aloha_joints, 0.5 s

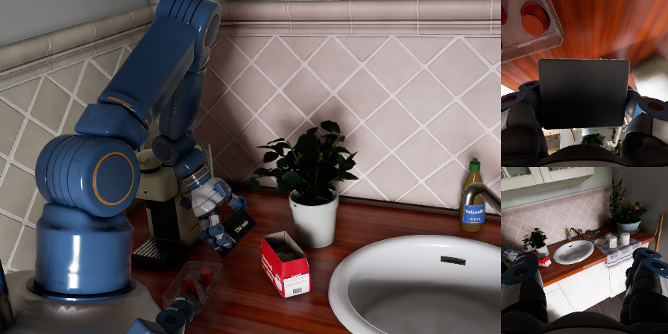R joints 22 21 1 134 80 69 -55, 398 -91 385, 34 94 -7, 90 -35 -25, 115, tips 0 -72 116, 15 70 117, -15 70 117. L joints 80 34 -32 115 78 54 95, 36 566 118, 51 7 -86, 4 99 10, 80, tips 0 51 116, 15 -51 117, -15 -53 117. Torso joints 341. Camera 625 -460 740, -43 82 -38, 90 43 -8
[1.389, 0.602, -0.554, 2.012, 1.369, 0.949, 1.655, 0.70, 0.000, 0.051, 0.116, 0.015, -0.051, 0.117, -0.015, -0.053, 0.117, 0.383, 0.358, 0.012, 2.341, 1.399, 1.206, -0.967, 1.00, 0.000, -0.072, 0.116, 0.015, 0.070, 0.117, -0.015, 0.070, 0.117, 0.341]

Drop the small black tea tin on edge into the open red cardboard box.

[1.441, 0.562, -0.476, 2.178, 1.646, 1.033, 1.674, 0.57, 0.000, 0.037, 0.115, 0.015, -0.039, 0.116, -0.015, -0.039, 0.117, 0.384, 0.359, 0.012, 2.340, 1.398, 1.206, -0.967, 1.00, 0.000, -0.072, 0.116, 0.015, 0.070, 0.117, -0.015, 0.070, 0.117, 0.341]
